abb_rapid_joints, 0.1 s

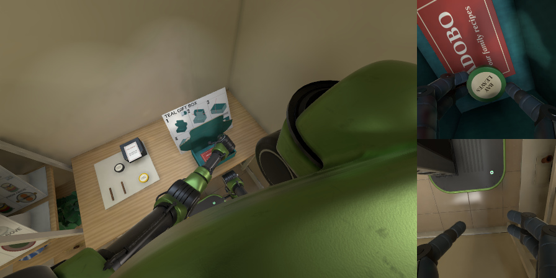R joints 5 -30 83 -3 -93 -4, 110 -231 703, 0 0 -100, 100 0 0, 60, tips 0 -39 145, 12 38 146, -12 38 146. L joints -65 31 44 -33 -45 -126, 378 -307 853, 0 0 -100, 88 -47 0, 53, tips 0 36 145, 12 -34 147, -12 -34 147. Torso joints 763. Base. Camera 86 -35 1750, 40 -24 -89, -52 -86 0
T_ROB_R: MoveAbsJ [4.9,-29.5,83.1,-3.3,-93.4,-3.9], vmax, fine, tool0;
T_ROB_R: g_MoveTo 60.0;
T_ROB_R: Set_thumb [0.0,-39.1,145.5];
T_ROB_R: Set_index [11.5,38.0,146.4];
T_ROB_R: Set_middle [-11.5,38.0,146.4];
T_ROB_L: MoveAbsJ [-64.6,31.0,43.6,-32.9,-45.4,-126.0], vmax, fine, tool0;
T_ROB_L: g_MoveTo 52.6;
T_ROB_L: Set_thumb [0.0,35.9,145.0];
T_ROB_L: Set_index [11.5,-34.1,146.7];
T_ROB_L: Set_middle [-11.5,-33.5,146.6];
Set_torso [763.3];
Set_base [0.0,0.0,0.0];

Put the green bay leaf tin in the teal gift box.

T_ROB_R: MoveAbsJ [4.8,-29.5,83.1,-3.3,-93.4,-3.8], vmax, fine, tool0;
T_ROB_R: Set_thumb [0.0,-39.4,144.9];
T_ROB_R: Set_index [11.5,38.3,146.4];
T_ROB_R: Set_middle [-11.5,38.4,146.4];
T_ROB_L: MoveAbsJ [-64.7,28.9,51.3,-30.3,-50.2,-129.9], vmax, fine, tool0;
T_ROB_L: g_MoveTo 60.3;
T_ROB_L: Set_thumb [0.0,41.4,145.0];
T_ROB_L: Set_index [11.5,-40.0,146.7];
T_ROB_L: Set_middle [-11.5,-40.0,146.6];
